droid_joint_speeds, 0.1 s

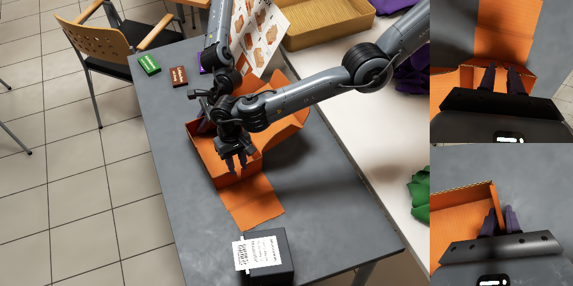R joints 42 35 -74 82 -42 -62 -58, 539 -247 37, 44 -29 -85, -34 -93 14, 22. L joints 44 -13 -32 37 -31 -83 -42, 575 -14 79, 5 16 -99, 97 -26 1, 28. Torso joints 510. Base. Camera 959 528 1052, -32 -53 -79, -77 63 -11

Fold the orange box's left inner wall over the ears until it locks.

[-0.01, -0.02, -0.07, -0.05, 0.11, 0.02, -0.03, 0.81, -0.01, 0.00, 0.00, 0.02, -0.01, -0.01, 0.01, 0.68, -0.001, 0.000, 0.000, 0.00]
